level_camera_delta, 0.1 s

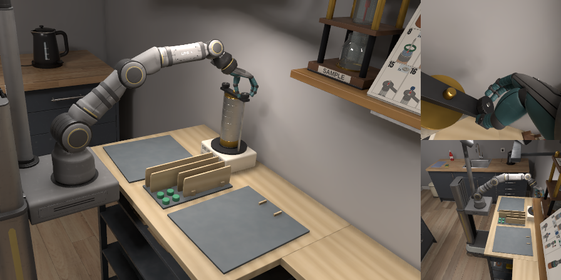R 173 495 1429, 20 98 -4, 97 -19 16, 36, tips 11 14 104, 21 62 105, 5 63 105. Base. Camera 1663, 4 44 90, 100 -8 0

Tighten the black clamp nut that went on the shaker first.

R500499501488436502502t501500500i499502500m501501500 B500500500
